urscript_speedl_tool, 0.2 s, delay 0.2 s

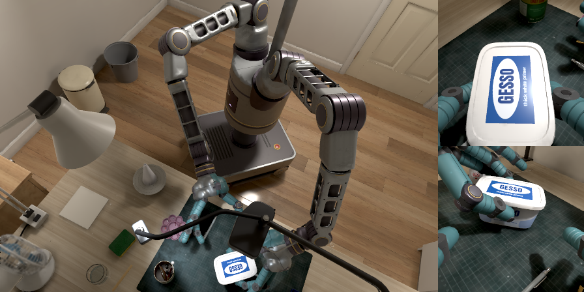R 110 1185 288, 30 31 -90, -92 -13 -36, 159, tips 0 -95 232, 37 164 206, 0 92 235, -37 161 210. L 170 1201 153, -76 60 -25, -28 5 96, 85, tips 0 59 231, 37 -125 232, 0 -54 234, -37 -125 232. Camera 2017, 7 86 50, 100 -8 0

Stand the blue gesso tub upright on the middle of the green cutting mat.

speedl(in_tool([0.000, 0.000, 0.001, 0.00, 0.00, 0.00]), a=5) # right
rq_move(53) # right
set_thumb([0.000, 0.000, 0.000]) # right
set_index([0.000, 0.000, 0.000]) # right
set_middle([0.000, 0.000, 0.000]) # right
set_ring([0.000, 0.000, 0.000]) # right
speedl(in_tool([-0.012, -0.001, 0.006, 0.00, 0.00, 0.00]), a=5) # left
rq_move(167) # left
set_thumb([0.000, 0.000, 0.000]) # left
set_index([0.000, 0.000, 0.000]) # left
set_middle([0.000, 0.000, 0.000]) # left
set_ring([0.000, 0.000, 0.000]) # left
